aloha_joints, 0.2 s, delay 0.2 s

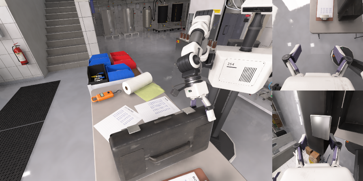R joints 144 4 81 -142 44 15, 698 -179 309, 41 45 -79, -53 -59 -61, 65. L joints 169 8 88 17 -54 123, 586 231 471, 46 -34 -82, -71 -70 -10, 96. Torso joints 681. Camera 1122 -226 683, -72 -42 -56, -47 88 -6
[2.952, 0.135, 1.541, 0.302, -0.950, 2.144, 1.00, 2.517, 0.067, 1.419, -2.482, 0.766, 0.270, 0.68, 0.681]

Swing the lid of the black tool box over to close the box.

[2.952, 0.134, 1.540, 0.300, -0.950, 2.146, 1.00, 2.630, 0.238, 1.644, -2.491, 0.659, 0.101, 0.66, 0.681]
